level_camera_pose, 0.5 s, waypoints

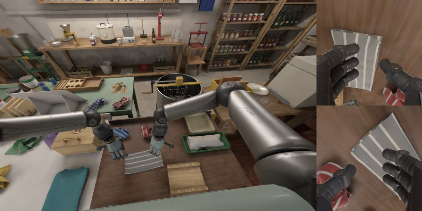R -8 691 270, -8 100 -6, -39 -8 -92, 41, tips 0 -30 145, 23 29 146, 0 29 146, -23 29 147. L -222 685 243, 24 96 -12, -23 17 96, 32, tips 0 26 145, 23 -24 147, 0 -24 146, -23 -24 147. Base. Camera 776, 0 73 69, 100 0 0
R498673317492600494461492408041t500500500i500500500m500500500r500500500 L444671311524596488477517596032t500500500i500500500m500500500r500500500 B500500500

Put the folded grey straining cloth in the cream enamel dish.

R499674313500600500429500430042 L445671311524596488477517596032
